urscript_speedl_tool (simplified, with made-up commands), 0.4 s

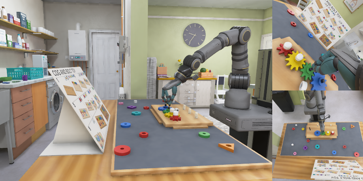R 159 180 848, 0 100 0, -100 0 -9, 0, tips 11 36 104, 18 41 105, 3 43 105. Base. Camera 265, 0 14 99, 100 -1 0

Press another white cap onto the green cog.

speedl(in_tool([-0.008, -0.028, 0.001, -0.15, 0.07, -0.21]), a=5)
rq_move(182)
set_thumb([-0.001, -0.054, 0.002])
set_index([0.004, 0.048, 0.002])
set_middle([-0.001, 0.041, 0.004])
set_base([0.000, 0.000, 0.000])
